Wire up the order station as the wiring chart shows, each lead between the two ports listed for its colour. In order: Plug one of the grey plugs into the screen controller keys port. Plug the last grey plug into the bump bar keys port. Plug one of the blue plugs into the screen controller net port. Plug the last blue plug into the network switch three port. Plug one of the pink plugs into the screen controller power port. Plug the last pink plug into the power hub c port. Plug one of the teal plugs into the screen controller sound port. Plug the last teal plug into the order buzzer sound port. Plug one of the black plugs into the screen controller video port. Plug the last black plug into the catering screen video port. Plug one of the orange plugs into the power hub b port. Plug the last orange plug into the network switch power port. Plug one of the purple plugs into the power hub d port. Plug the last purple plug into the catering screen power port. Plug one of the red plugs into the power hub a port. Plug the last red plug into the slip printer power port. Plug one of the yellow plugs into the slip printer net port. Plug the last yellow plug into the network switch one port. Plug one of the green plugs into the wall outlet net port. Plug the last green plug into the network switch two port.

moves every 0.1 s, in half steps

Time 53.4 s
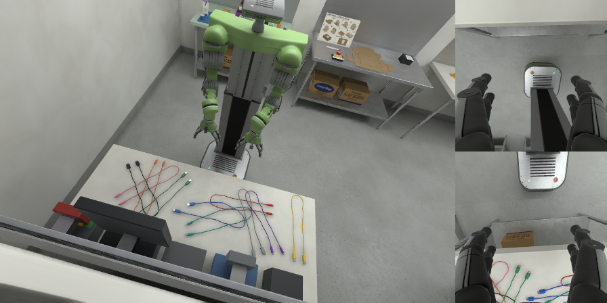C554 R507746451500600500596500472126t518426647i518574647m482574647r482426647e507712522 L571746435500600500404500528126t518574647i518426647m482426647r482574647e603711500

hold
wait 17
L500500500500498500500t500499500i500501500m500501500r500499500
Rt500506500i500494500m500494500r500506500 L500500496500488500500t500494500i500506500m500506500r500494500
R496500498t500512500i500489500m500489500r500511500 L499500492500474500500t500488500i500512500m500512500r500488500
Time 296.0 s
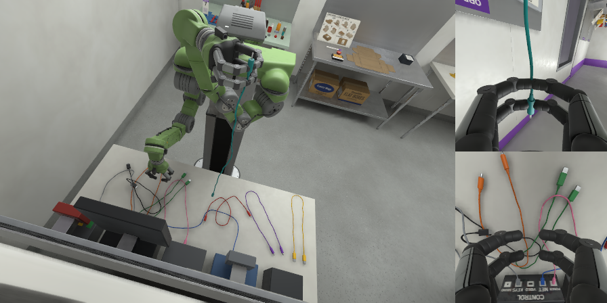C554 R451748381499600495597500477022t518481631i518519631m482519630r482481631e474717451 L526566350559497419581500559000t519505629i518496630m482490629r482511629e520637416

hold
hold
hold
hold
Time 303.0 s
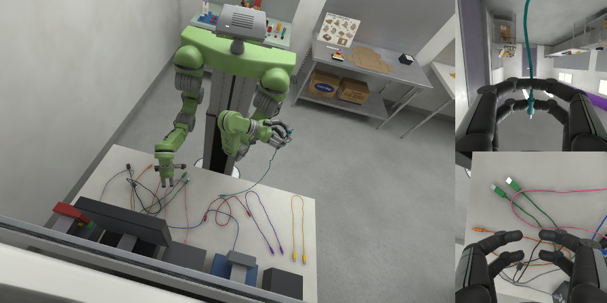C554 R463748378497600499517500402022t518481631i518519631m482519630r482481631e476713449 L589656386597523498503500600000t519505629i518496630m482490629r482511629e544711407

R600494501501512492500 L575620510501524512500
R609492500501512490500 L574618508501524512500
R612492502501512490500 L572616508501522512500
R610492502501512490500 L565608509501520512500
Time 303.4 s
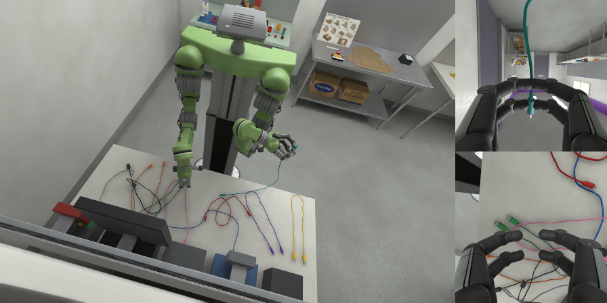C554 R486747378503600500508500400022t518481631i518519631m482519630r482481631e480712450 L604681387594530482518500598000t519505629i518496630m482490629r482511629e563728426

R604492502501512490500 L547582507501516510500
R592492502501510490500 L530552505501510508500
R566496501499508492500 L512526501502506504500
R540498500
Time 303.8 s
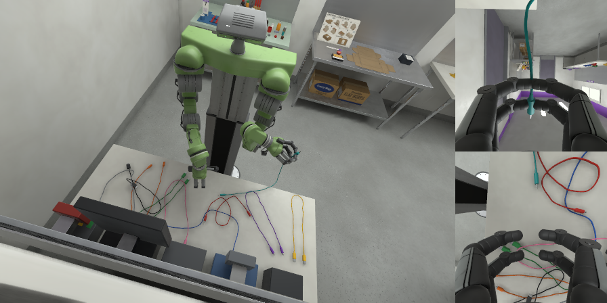C554 R503745378508600500501500400022t518481631i518519631m482519630r482481631e484712448 L610691388591534477525500597000t519505629i518496630m482490629r482511629e573734439

R518498502500502496500
L500498502500500502500
R500498502
hold
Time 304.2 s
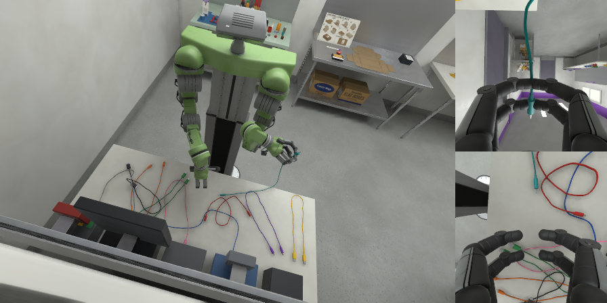C554 R505745378509600500501500400022t518481631i518519631m482519630r482481631e484712448 L610691388591535477525500597000t519505629i518496630m482490629r482511629e573734439

L500500502
hold
hold
R498500502
hold
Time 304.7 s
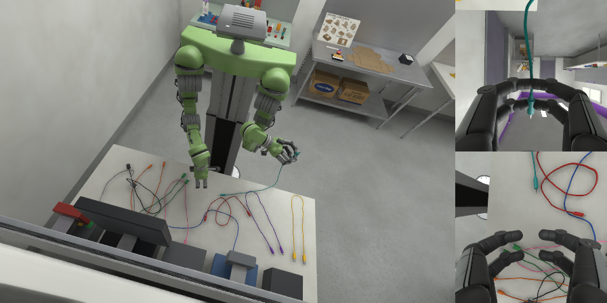C554 R504745378509600500501500400022t518481631i518519631m482519630r482481631e484712448 L610691387591535477525500597000t519505629i518496630m482490629r482511629e573734439

hold
hold
hold
R508504501500500502500 Le493510487
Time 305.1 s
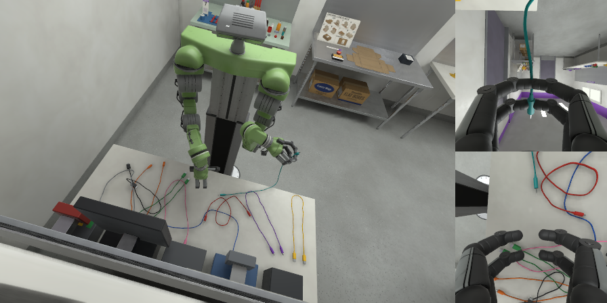C554 R504745378509600500501500400022t518481631i518519631m482519630r482481631e484712448 L610691388591535477525500597000t519505629i518496630m482490629r482511629e573734439

R518512500e506508497
R534526498500498504500e510510497
R549538497500496504500e515518494 Le498498498
R561546497500496504500e519528488 Le500496500
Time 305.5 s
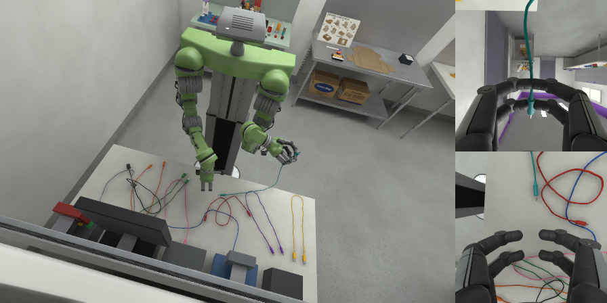C554 R512752377506600501503501400022t518481631i518519631m482519630r482481631e486715446 L610691387591535477525500597000t519505629i518496630m482490629r482511629e572735437

R565548495498496504500
R567550495497496506500
R565550495497496506500
R565550495500496504500
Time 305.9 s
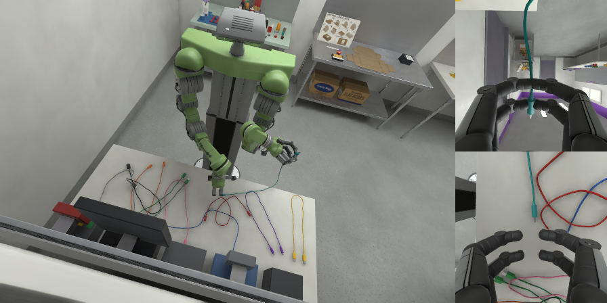C554 R526763376501600500506500400022t518481631i518519631m482519630r482481631e492721443 L610691387591535477525500597000t519505629i518496630m482490629r482511629e572735437

R565550497500496504500
R561548497498496504500
R555542496498496504500
R540530498
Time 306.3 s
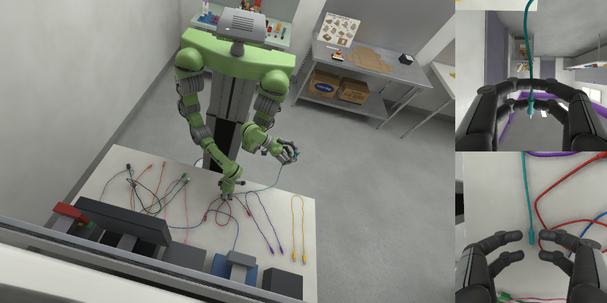C554 R539773375498600500509500400022t518481631i518519631m482519630r482481631e498725438 L610691387591535477525500597000t519505629i518496630m482490629r482511629e572735437

R526518501498498500500
R510508501
R502502502
hold
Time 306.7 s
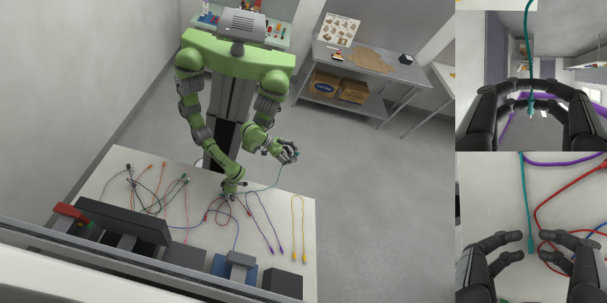C554 R541774374498600499509500400022t518481631i518519631m482519630r482481631e500726438 L610691388591535477525500597000t519505629i518496630m482490629r482511629e572735437

hold
R498504502500498500500
R498510504500496500500
R497520508500494500500
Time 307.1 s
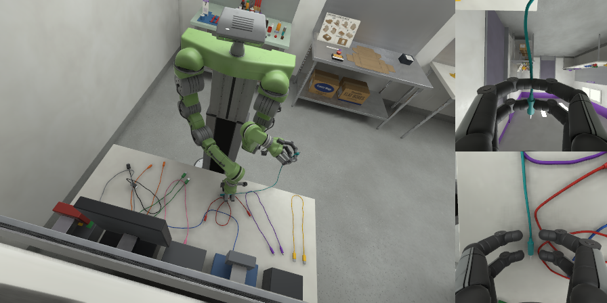C554 R541776375498600499511500401022t518481631i518519631m482519630r482481631e500726438 L610691387591535477525500597000t519505629i518496630m482490629r482511629e572735437

R496526514500494500500e493504511
R496524516500496498500
R498518514500496498500
R499512512500498500500
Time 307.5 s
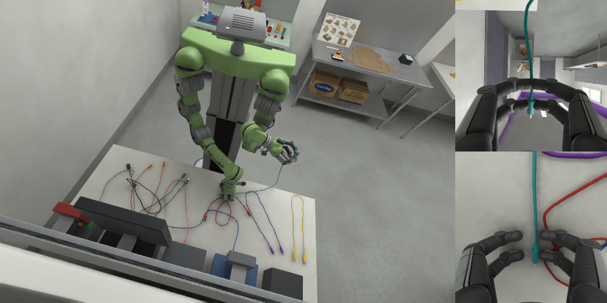C554 R540781377498600500514500401022t518481631i518519631m482519630r482481631e498727440 L610691388591535477525500597000t519505629i518496630m482490629r482511629e572734438

R499504508
R499502506
hold
hold
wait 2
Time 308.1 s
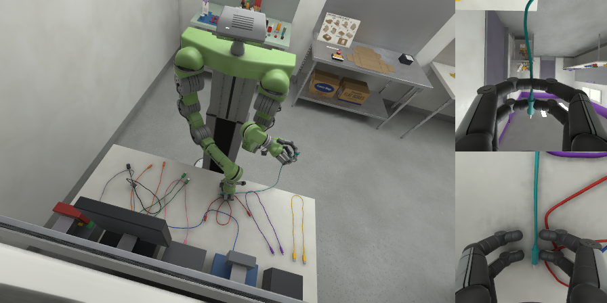C554 R540781378498600499514500401023t518481631i518519631m482520630r482481631e498728441 L610691387591535477525500597000t519505629i518496630m482490629r482511629e572734438

Rt500506500i500495500m500495500r500505500
hold
Ri500495500r500505500
Rt500503500i500495500m500495500r500505500
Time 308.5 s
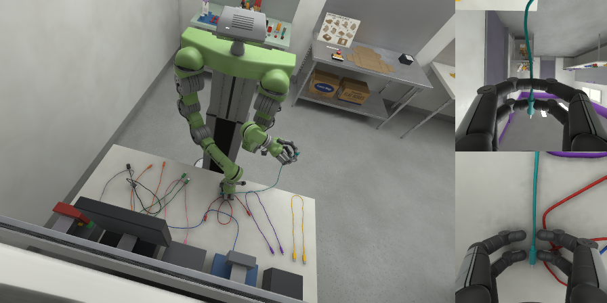C554 R540781378498600500514500401013t518486631i518516630m482516630r482485631e498728441 L610691387591535477525500597000t519505629i518496630m482490629r482511629e572734438

Rt500502500i500495500m500495500r500505500
Rt500503500i500495500m500495500r500505500
Rt500503500i500495500m500501500r500500499
Rt500504500i500495500m500501500r500500499
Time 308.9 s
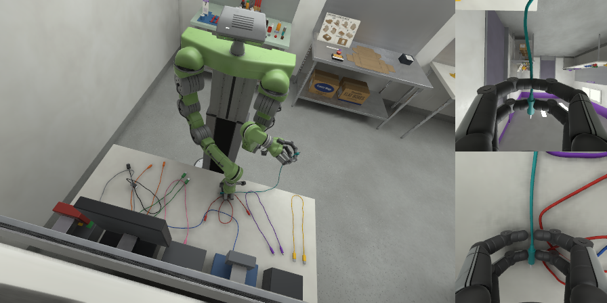C554 R540781378498600500514500401005t518489631i518511630m482513631r482488631e498728441 L610691388591535477525500597000t519505629i518496630m482490629r482511629e572734438

Rt500504500i500495500
Rt500504500i500495500
Rt500504500i500495500
Rt500505500i500500499
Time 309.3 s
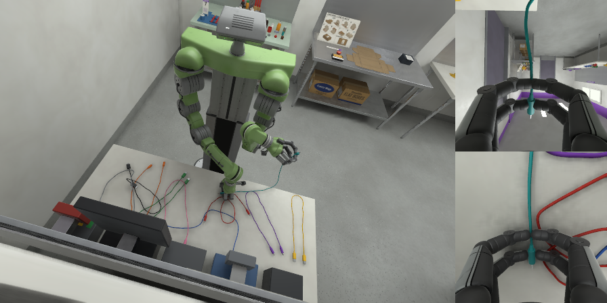C554 R540781378498600500514500401000t518492632i518508631m482514631r482488631e498728441 L610691387591535477525500597000t519505629i518496630m482490629r482511629e572734438

Rt500505499i500500499
Rt500509493i500485490m500486492r500514492
Rt500516486i500472479m500473481r500526481
Rt500522478i500464466m500467470r500533470
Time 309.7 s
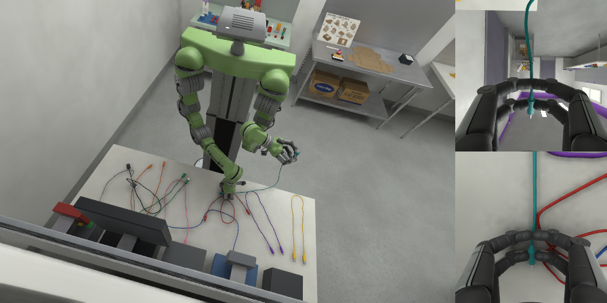C554 R540781378498600500514500401000t518495630i518508630m482511629r482490629e498728441 L610691388591535477525500597000t519505629i518496630m482490629r482511629e572734438

Ri500466468m500468472r500532471
Rt501520482i500469471r500532472
R500496502t501520483m500468473 L496498502500502500500
R500488502 L490500497500506500500
